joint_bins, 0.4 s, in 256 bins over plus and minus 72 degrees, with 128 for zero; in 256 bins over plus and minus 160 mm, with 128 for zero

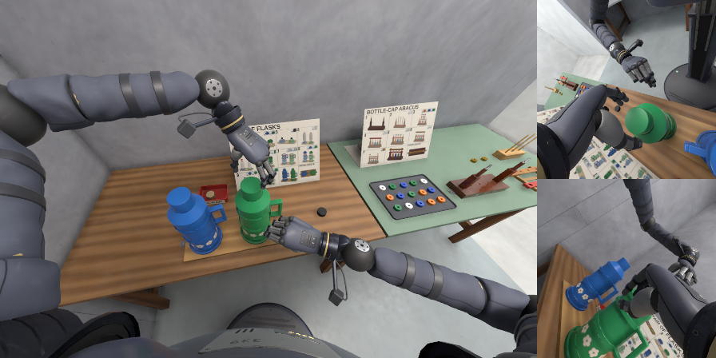R joints 27 53 -71 129 -35 4 58, 338 17 998, 38 68 -62, -7 69 72, 1, tips 15 35 124, 16 58 125, 6 44 74, -10 40 66, -21 39 60. L joints 107 38 -103 101 128 -67 -59, 450 80 1119, 5 10 -99, 40 91 11, 78, tips 15 0 125, 23 -93 125, 6 -93 125, -10 -40 66, -22 -39 60. Torso joints 774. Base. Camera 127 6 1482, 65 5 -75, 7 -100 0

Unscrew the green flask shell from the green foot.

128 128 128 128 128 128 128 3 128 128 128 128 128 128 128 128 128 128 128 128 128 128 128 120 110 133 109 131 88 60 208 128 128 128 128 128 128 128 128 128 128 128 128 128 128 128 128 128 128 128
